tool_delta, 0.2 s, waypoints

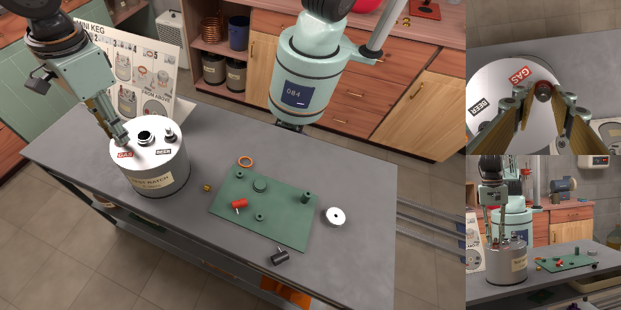R -297 463 389, 0 100 0, -78 0 62, 30. Camera 671, 1 82 57, 100 -1 0

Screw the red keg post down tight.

R500500500500500463500
